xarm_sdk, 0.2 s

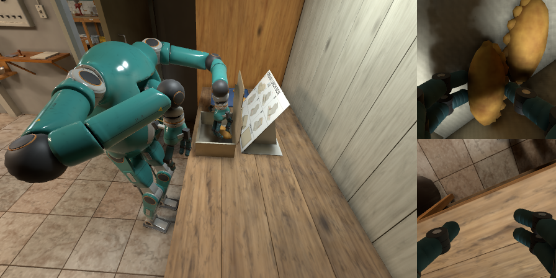R 348 -288 155, 0 0 -100, 17 99 0, 58, tips 0 -38 145, 12 37 147, -12 37 147. L 449 51 40, 12 4 -99, 54 84 10, 36, tips 0 27 145, 12 -26 146, -12 -25 146. Base. Camera 542 -701 599, -17 76 -62, 97 23 2
right.set_servo_cartesian([348.0, -287.9, 154.9, 179.8, 0.2, 170.4])
right.set_gripper_position(393)
right.move_thumb(0.0, -38.3, 145.3)
right.move_index(11.5, 37.1, 146.5)
right.move_middle(-11.5, 37.2, 146.9)
left.set_servo_cartesian([448.8, 50.8, 40.3, 174.3, 4.5, 146.7])
left.set_gripper_position(240)
left.move_thumb(0.0, 26.9, 145.1)
left.move_index(11.5, -26.3, 146.4)
left.move_middle(-11.5, -25.3, 146.3)
base.move(0.0, 0.0, 0.0)

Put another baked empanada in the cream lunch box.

right.set_servo_cartesian([347.9, -288.0, 154.7, 179.7, 0.2, 170.4])
right.set_gripper_position(395)
right.move_thumb(0.0, -38.5, 146.0)
right.move_index(11.5, 37.3, 146.6)
right.move_middle(-11.5, 37.5, 146.9)
left.set_servo_cartesian([448.0, 51.3, 22.3, 174.4, 4.7, 146.8])
left.set_gripper_position(142)
left.move_thumb(0.0, 21.5, 143.6)
left.move_index(11.5, -22.1, 145.6)
left.move_middle(-11.5, -20.8, 145.4)
base.move(0.0, -0.1, 0.0)
